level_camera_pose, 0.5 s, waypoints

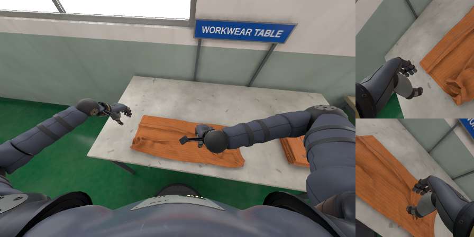R 105 550 253, 0 100 -4, -2 4 100, 47, tips 15 16 124, 21 78 126, 4 77 125, -13 78 122, -28 80 109. L -301 561 388, -1 100 -4, -40 -4 -92, 47, tips 15 -15 124, 21 -78 125, 4 -78 126, -12 -78 122, -28 -80 109. Base. Head 0 55. Camera 718, 0 82 57, 100 0 0
R526638313500600496498504600047t500500500i500500500m500500500r500500500l500500500 L425640347499600496460496408047t500500500i500500500m500500500r500500500l500500500 B500500500 E500500

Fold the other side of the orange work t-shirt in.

R491638323500600498446502584047t500500499m499500500 L431640358499600498418498442047t500501500m500500501 E499500
